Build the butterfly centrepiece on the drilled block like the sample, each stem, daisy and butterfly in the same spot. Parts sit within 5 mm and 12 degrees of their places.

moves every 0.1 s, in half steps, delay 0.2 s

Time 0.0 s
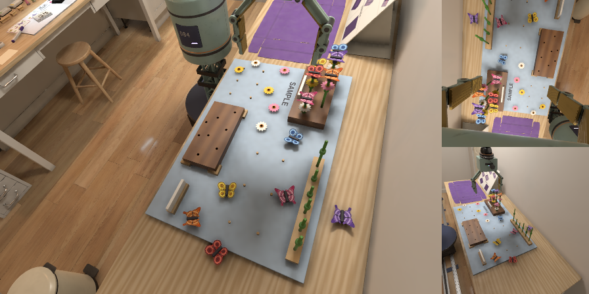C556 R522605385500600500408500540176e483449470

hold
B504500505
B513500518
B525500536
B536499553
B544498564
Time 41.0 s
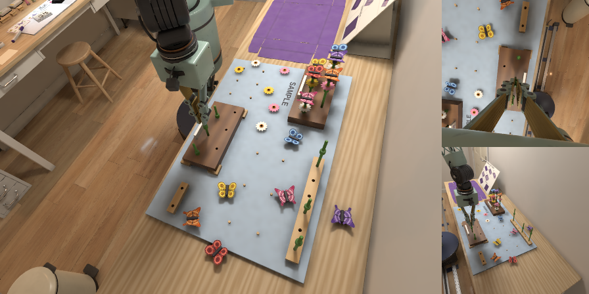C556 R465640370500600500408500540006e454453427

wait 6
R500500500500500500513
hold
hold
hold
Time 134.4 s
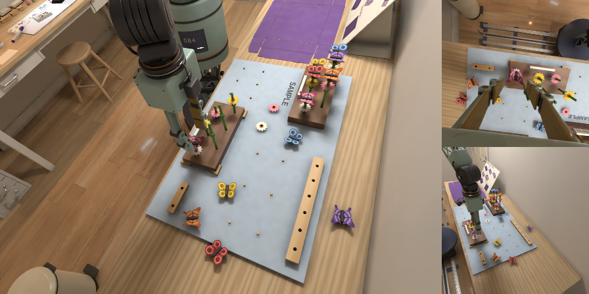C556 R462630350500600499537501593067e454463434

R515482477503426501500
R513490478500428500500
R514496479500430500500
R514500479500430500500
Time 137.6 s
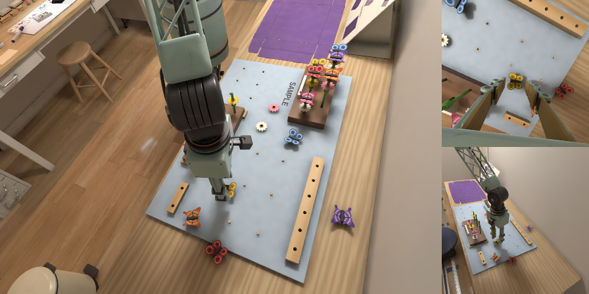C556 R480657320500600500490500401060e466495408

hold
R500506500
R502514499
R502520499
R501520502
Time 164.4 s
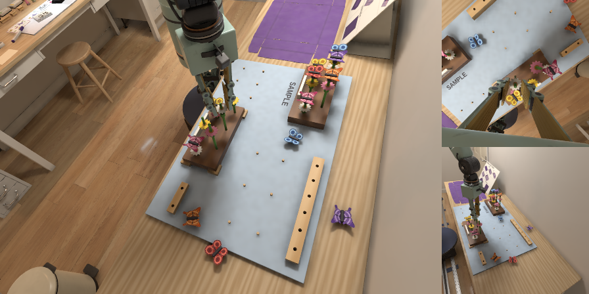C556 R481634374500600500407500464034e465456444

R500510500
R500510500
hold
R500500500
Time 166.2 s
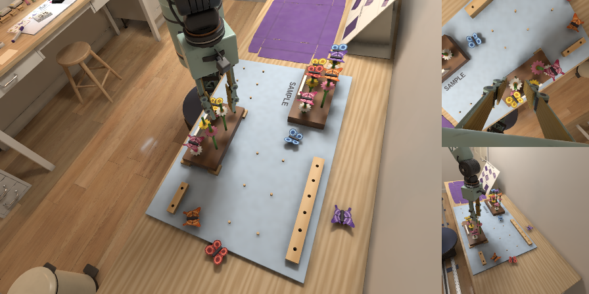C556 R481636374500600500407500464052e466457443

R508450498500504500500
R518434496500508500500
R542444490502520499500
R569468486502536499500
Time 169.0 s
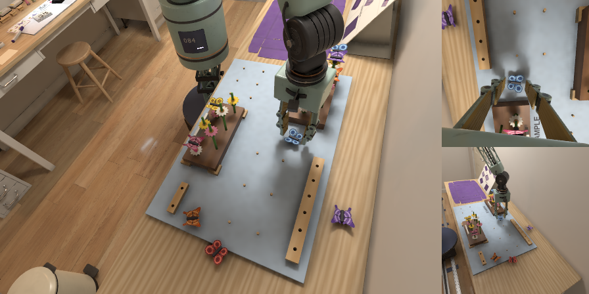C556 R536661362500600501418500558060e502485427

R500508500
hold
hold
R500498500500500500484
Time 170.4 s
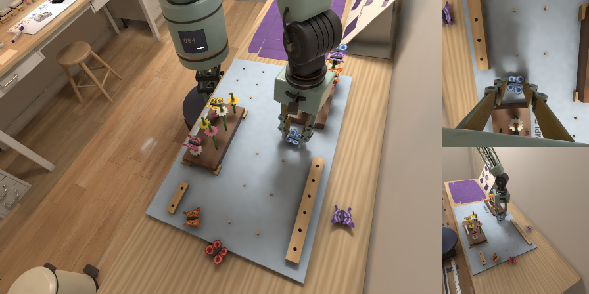C556 R536663362500600500418500558046e502485427

R488454508502478499500
R478450515500456500500
R470454521500442500500
R468462520501436502500
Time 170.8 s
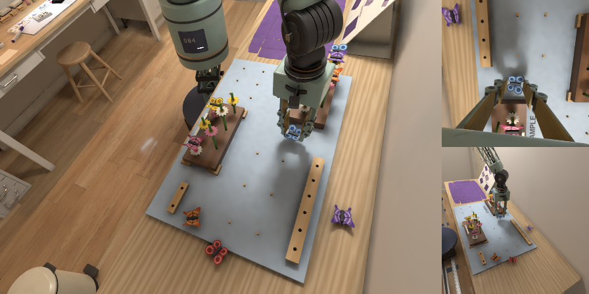C556 R533655363500600500410501544046e499479431

R468472520504432503500
R469472522504430503500
R467470523501430502500
R466470521500432500500
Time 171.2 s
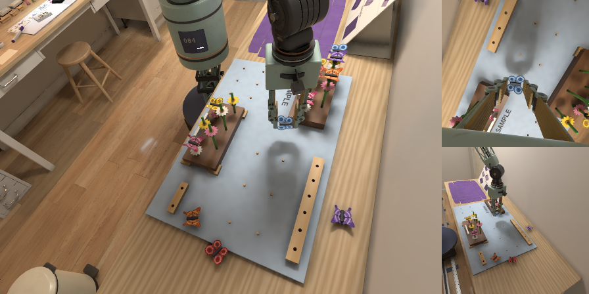C556 R527648368500600500400500497046e494472436

R464470522501432502500
R466470521503432501500
R467470523503432501500
R467470523501432502500
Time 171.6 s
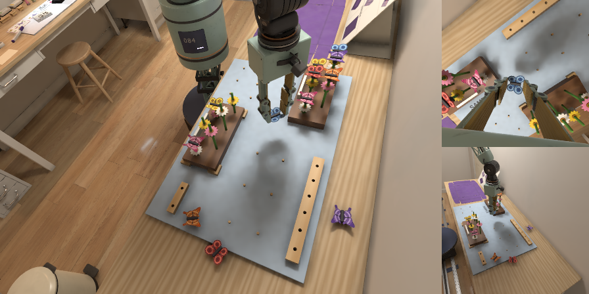C556 R519641372501600499414500449046e489465441

R466470521501430502500
R466468521501430502500
R466470521501430502500
R469470522501432502500
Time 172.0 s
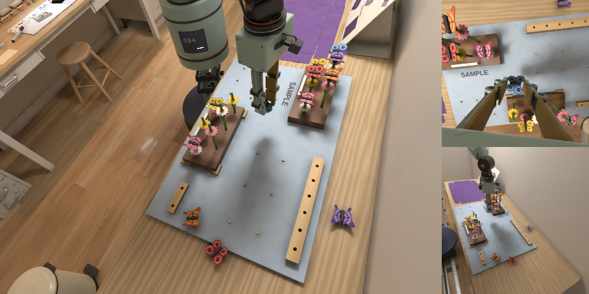C556 R513636376501600499444500417046e485460445

R467470523502432504500
R466470521501432502500
R466472521503432501500
R467470523503430501500
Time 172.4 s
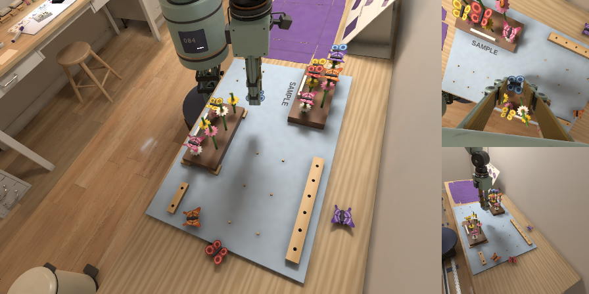C556 R506629381500600499491499400046e479454451

R467472523501430502500
R467474523501432502500
R466482521501432502500
R466492521501432502500
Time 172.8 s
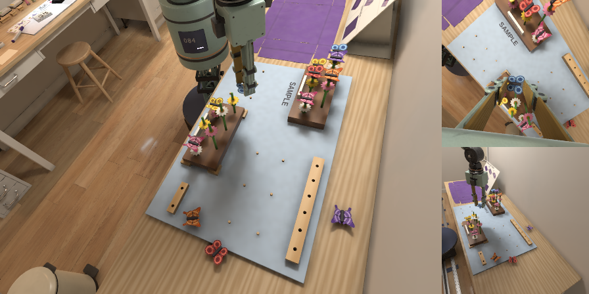C556 R498623387501600499546499411046e473448459

R467506523501430502500
R469518522501434502500
R475528517501446502500
R481534512501462502500
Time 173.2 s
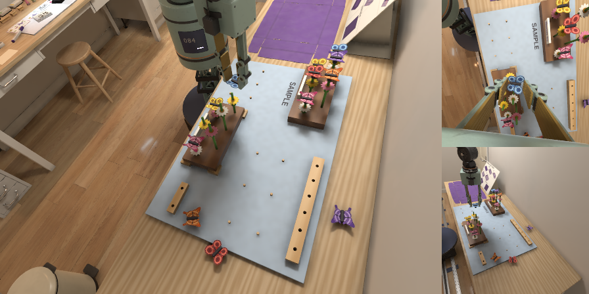C556 R492623391501600499583499444046e469446461

R489530505501480502500
R496520502
hold
R502502499500500500500
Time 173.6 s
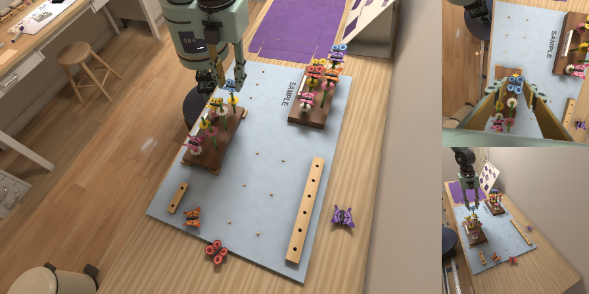C556 R489629393500600500592500460046e469448457

R500500500
hold
hold
hold
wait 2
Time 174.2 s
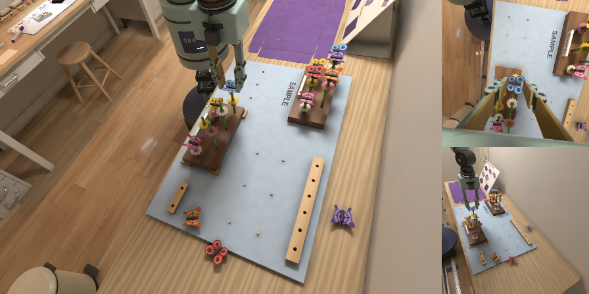C556 R489629393500600500592500460046e469448457

R500504500
R499508498
R499510498
R500510500
R500510500
R500510500
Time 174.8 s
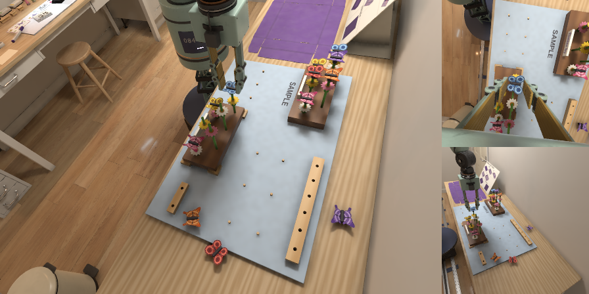C556 R489631392500600500592500460046e470449456

R500510500
R501510502
R500510500
R500506500
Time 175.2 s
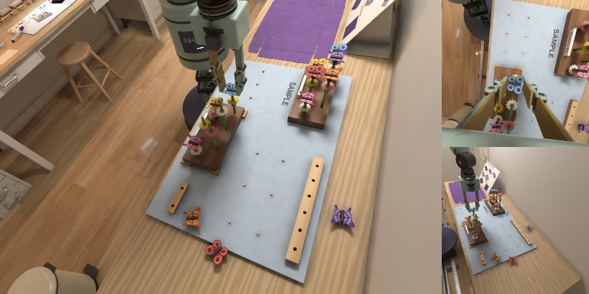C556 R489633392500600500592500460046e470450454

hold
hold
hold
hold
hold
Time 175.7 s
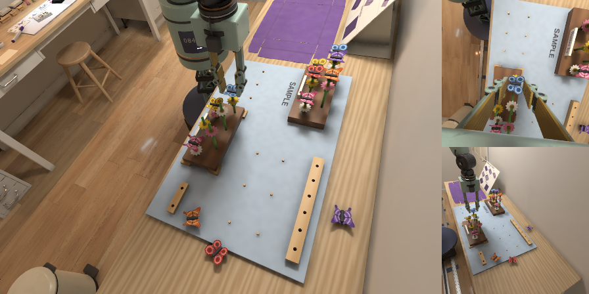C556 R489634393500600500592500460046e470450454

hold
hold
R500500500500500500514
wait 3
R500496500
R500482500
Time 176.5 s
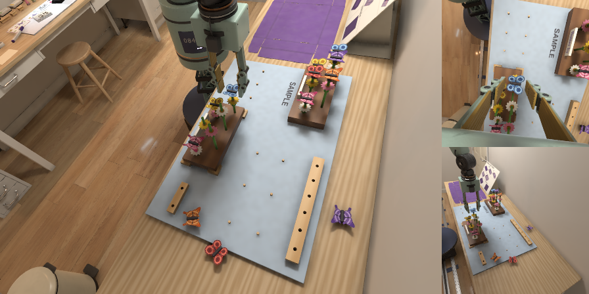C556 R489634393500600500592500460060e470450454

R500464496500502500500
R498444483500508500500
R495442462500518500500
R489460434500532500500
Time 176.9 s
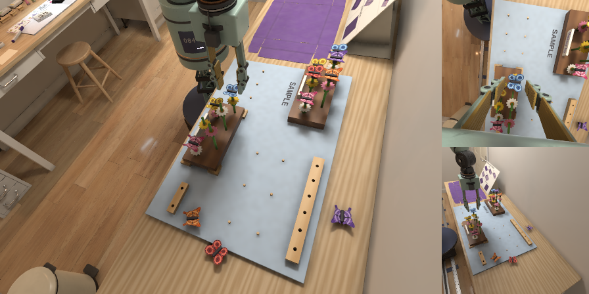C556 R489627391500600500591500458060e469447458

R486486404500546500500
R483504381502558499500
R481506371500564500500
R481508367498566501500
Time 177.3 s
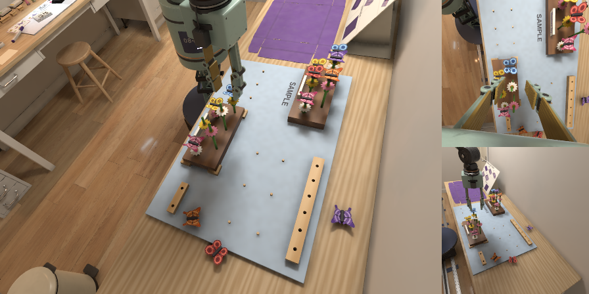C556 R486622373500600501574500432060e466451451

R482510368496564502500
R481514376496560502500
R482522384494558501500
R483538385494558501500
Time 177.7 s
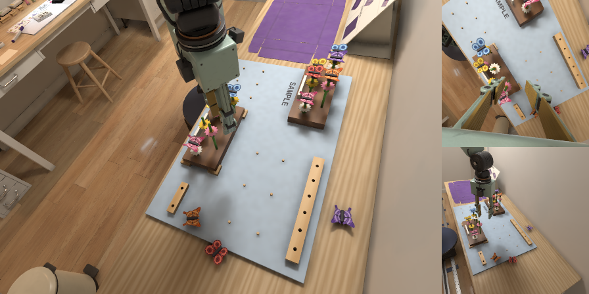C556 R483623350500600502541502409060e465461438

R483552381494558501500
R483560377496558500500
R482560377494558501500
R482560377494560501500
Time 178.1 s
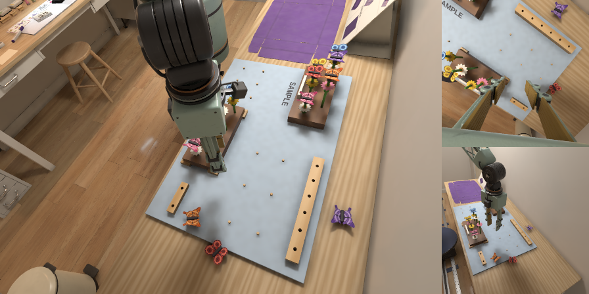C556 R479632322500600503495503400060e463482417

R482560379494560501500
R484560383494558501500
R484556387494556501500
R485558394494550501500
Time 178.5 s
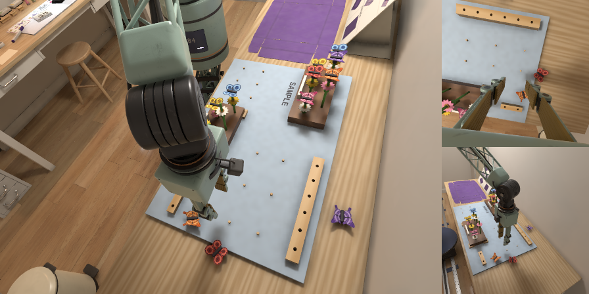C556 R476643298500600503454503411060e462506400

R484558405494544501500
R490554436492530502500
R497548466493516499500
R501532488493506499500
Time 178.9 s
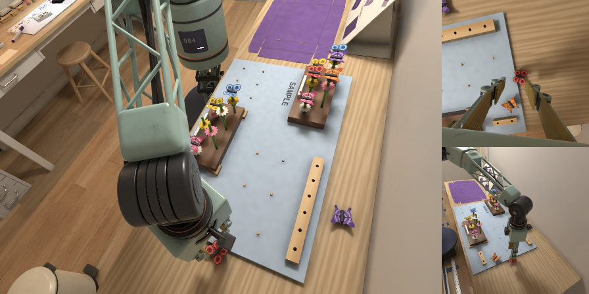C556 R473653281500600503430502429060e461527390

R500524496
hold
hold
hold
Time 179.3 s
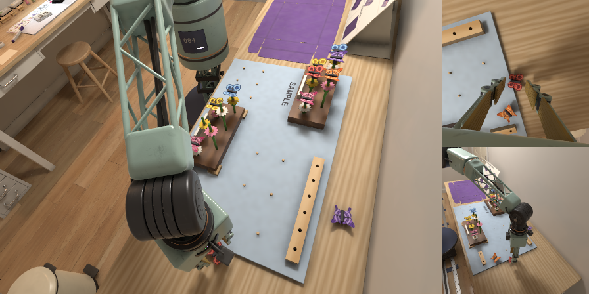C556 R473659278500600500427501432060e460534388

hold
hold
R499510498
R499518498
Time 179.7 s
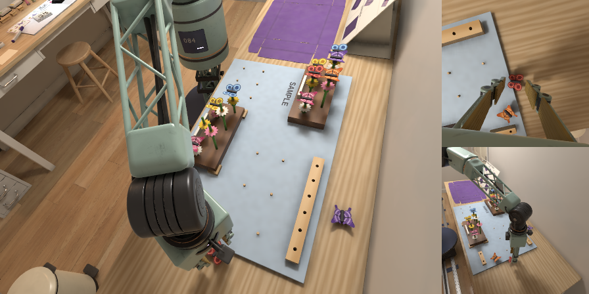C556 R473659278500600500427500432060e460533388

R500524500
R500520500
R500518500
R500518500
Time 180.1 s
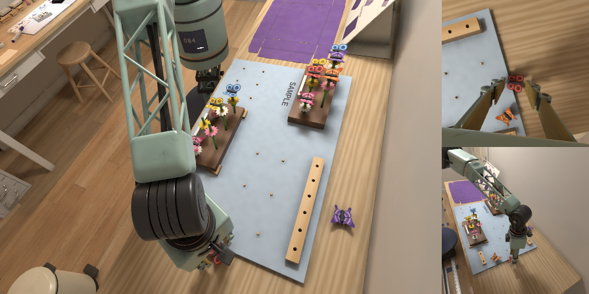C556 R473663278500600500427500432060e460536387

R500514500
R500508500
hold
R500502500500500500484
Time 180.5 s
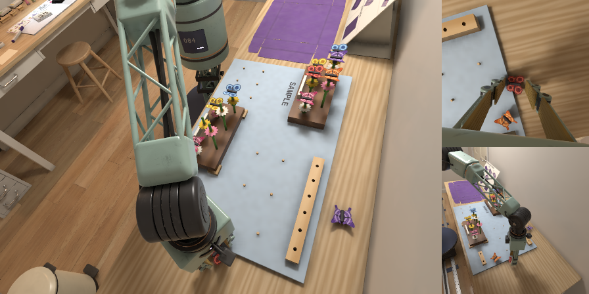C556 R473666278500600500427500432060e460537387

hold
hold
hold
hold
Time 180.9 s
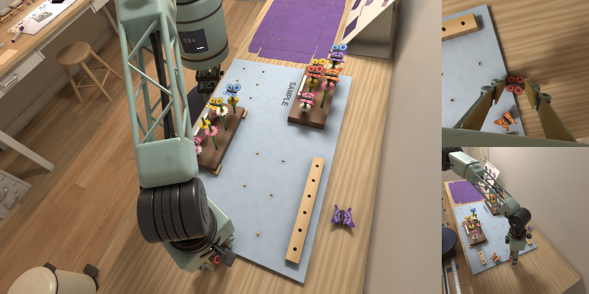C556 R473666278500600500427500432047e460538387

hold
R500500500500500500497
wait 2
R500486500
R499470503500498500500
R498450519500490500500
R496442538500478500500
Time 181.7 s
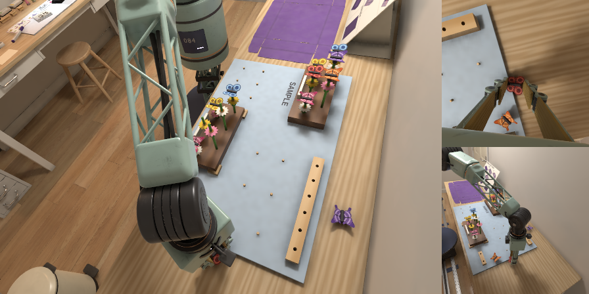C556 R473665278500600500427500432046e460536387

R496438564500462500500
R494442583501448502500
R492444600503440501500
R491442607503436501500
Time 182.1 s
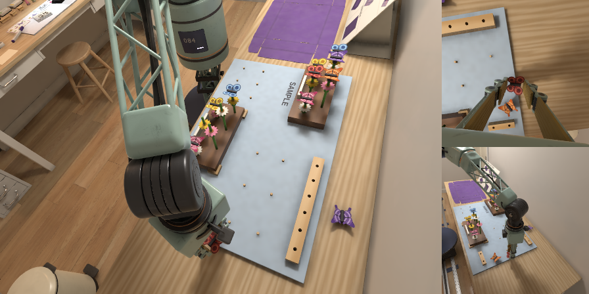C556 R472653287500600499442499418046e460514396

R491440612504434500500
R493440611505432502500
R493440611505432502500
R493440611505432502500
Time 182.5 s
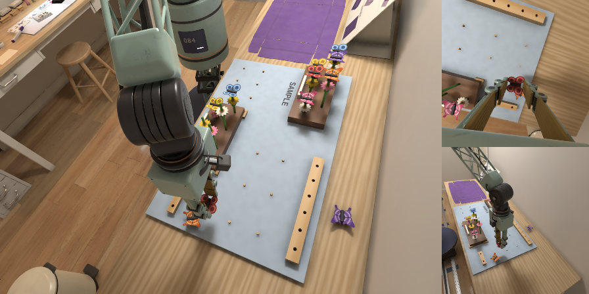C556 R470642310500600497485497401046e459488411

R493440611507432501500
R492442609507432501500
R492452605507436501500
R492462600505440502500
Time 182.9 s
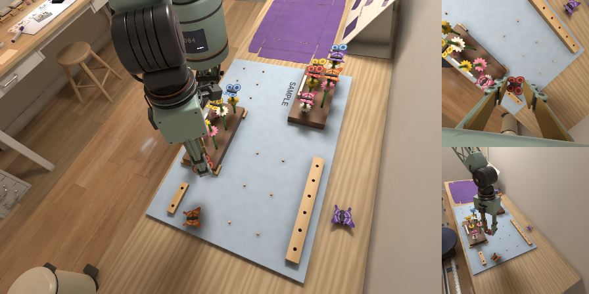C556 R469629333500600497534497406046e457468428

R492476600506438504500
R492486605506436504500
R493502597507440501500
R493518584507448501500
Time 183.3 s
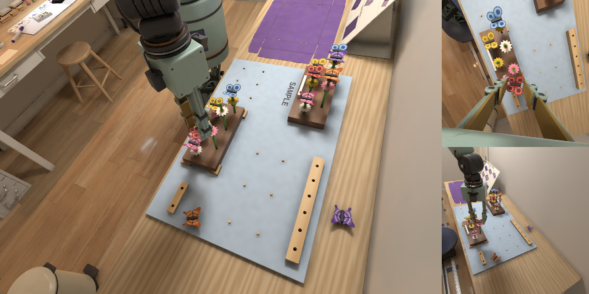C556 R467622354500600497572498431046e456455443

R493530557504464500500
R496534533504480500500
R497530513
R501522502
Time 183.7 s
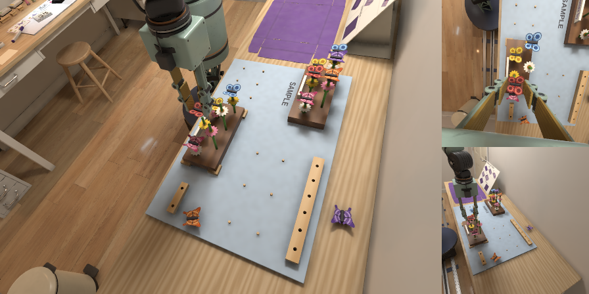C556 R466626370500600498591499458046e456452447

R500510500503500501500
hold
hold
hold
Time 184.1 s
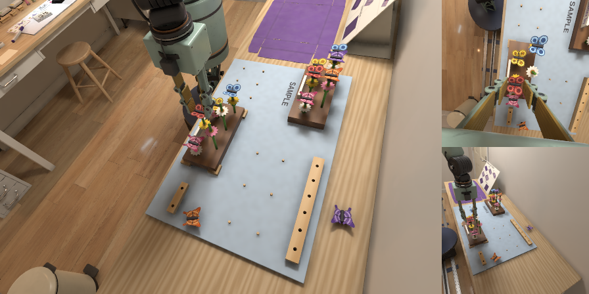C556 R465630370500600500591500460046e456454445

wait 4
R500502500
R500506500
R500510500
R500510500
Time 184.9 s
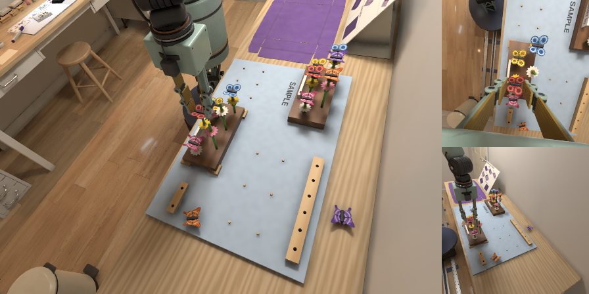C556 R465630370500600500591500460046e456454445

R500510500
R500510500
R500510500
R500508500
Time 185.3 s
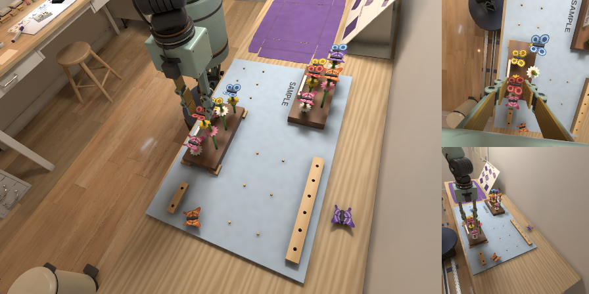C556 R465632370500600500591500460046e456456443

R500508500
R500508500
hold
hold
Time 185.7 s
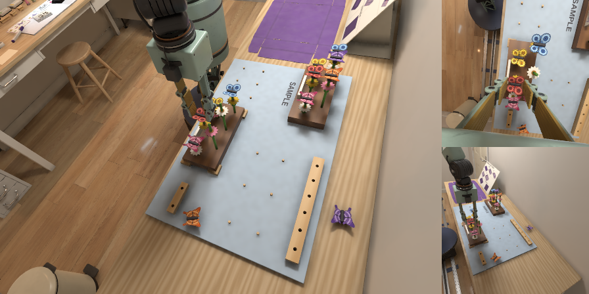C556 R465634370500600500591500460046e456457442

hold
R500500500
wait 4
R500500500500500500514
hold
hold
hold
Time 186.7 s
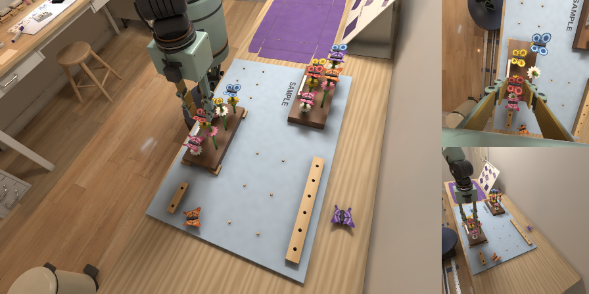C556 R465634370500600500591500460049e456456442

R500494500
R500480500
R505460497500500500494
R513442491
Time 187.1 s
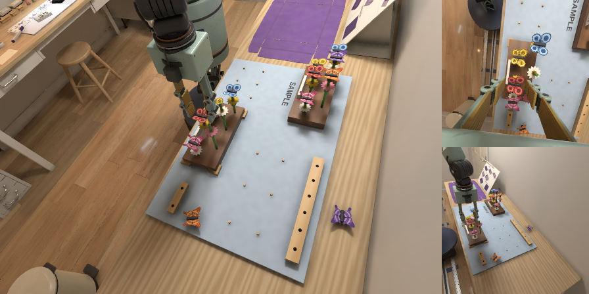C556 R465634370500600500591500460060e456456443

R531442478500498500500
R553462458
R576490442502496499500
R594508429502496499500
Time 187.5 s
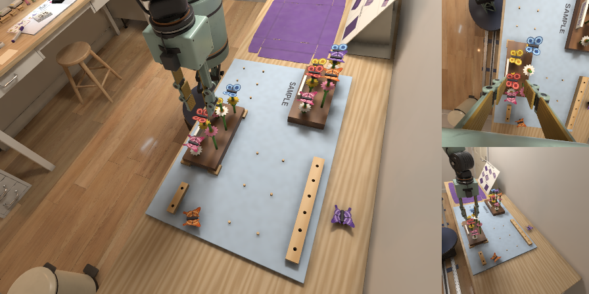C556 R468624368500600499592500460054e457452448

R603518424500496500500
R603530424497496499500
R601540425497494499500
R599542426496494497500
